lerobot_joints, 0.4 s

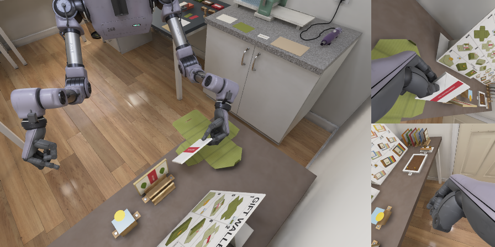R joints 42 8 88 0 -92 80, 684 -335 165, 46 48 -75, 40 -86 -31, 0, tips 21 44 81, 20 47 125, 5 43 74, -11 40 66, -27 38 60. L joints 38 7 79 40 -70 78, 721 185 121, 31 -93 -22, -70 -37 61, 0, tips 15 -38 124, 21 -53 126, 5 -54 125, -12 -43 56, -28 -40 51. Torso joints 443. Base. Camera 1113 -11 765, -60 18 -78, 31 95 -2
{"right_j1.pos": 42.1, "right_j2.pos": 8.3, "right_j3.pos": 87.8, "right_j4.pos": 0.4, "right_j5.pos": -92.0, "right_j6.pos": 80.1, "right_grip.pos": 0, "right_thumb_x.pos": 20.6, "right_thumb_y.pos": 43.8, "right_thumb_z.pos": 80.8, "right_index_x.pos": 20.4, "right_index_y.pos": 47.0, "right_index_z.pos": 124.5, "right_middle_x.pos": 5.0, "right_middle_y.pos": 43.3, "right_middle_z.pos": 74.4, "right_ring_x.pos": -11.3, "right_ring_y.pos": 40.0, "right_ring_z.pos": 66.5, "right_little_x.pos": -27.0, "right_little_y.pos": 37.6, "right_little_z.pos": 59.6, "left_j1.pos": 38.1, "left_j2.pos": 6.7, "left_j3.pos": 78.7, "left_j4.pos": 40.3, "left_j5.pos": -70.2, "left_j6.pos": 78.4, "left_grip.pos": 0, "left_thumb_x.pos": 14.6, "left_thumb_y.pos": -38.0, "left_thumb_z.pos": 124.3, "left_index_x.pos": 20.9, "left_index_y.pos": -53.1, "left_index_z.pos": 126.3, "left_middle_x.pos": 5.0, "left_middle_y.pos": -53.8, "left_middle_z.pos": 124.9, "left_ring_x.pos": -11.8, "left_ring_y.pos": -42.6, "left_ring_z.pos": 55.8, "left_little_x.pos": -27.7, "left_little_y.pos": -40.1, "left_little_z.pos": 50.5, "t1.pos": 442.7, "forward.pos": 0.0, "left.pos": 0.0, "turn_left.pos": 0.0}

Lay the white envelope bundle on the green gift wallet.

{"right_j1.pos": 42.1, "right_j2.pos": 8.2, "right_j3.pos": 87.7, "right_j4.pos": 0.4, "right_j5.pos": -91.9, "right_j6.pos": 80.1, "right_grip.pos": 0, "right_thumb_x.pos": 20.5, "right_thumb_y.pos": 43.9, "right_thumb_z.pos": 80.8, "right_index_x.pos": 20.3, "right_index_y.pos": 47.4, "right_index_z.pos": 124.3, "right_middle_x.pos": 5.0, "right_middle_y.pos": 43.2, "right_middle_z.pos": 74.3, "right_ring_x.pos": -11.3, "right_ring_y.pos": 39.6, "right_ring_z.pos": 66.9, "right_little_x.pos": -26.9, "right_little_y.pos": 37.8, "right_little_z.pos": 59.8, "left_j1.pos": 43.2, "left_j2.pos": 14.6, "left_j3.pos": 71.1, "left_j4.pos": 47.9, "left_j5.pos": -92.0, "left_j6.pos": 93.0, "left_grip.pos": 0, "left_thumb_x.pos": 17.9, "left_thumb_y.pos": -61.6, "left_thumb_z.pos": 114.6, "left_index_x.pos": 19.9, "left_index_y.pos": -38.4, "left_index_z.pos": 120.4, "left_middle_x.pos": 5.0, "left_middle_y.pos": -44.1, "left_middle_z.pos": 119.4, "left_ring_x.pos": -11.6, "left_ring_y.pos": -42.2, "left_ring_z.pos": 56.1, "left_little_x.pos": -27.3, "left_little_y.pos": -39.4, "left_little_z.pos": 51.0, "t1.pos": 442.7, "forward.pos": 0.0, "left.pos": 0.1, "turn_left.pos": 0.0}
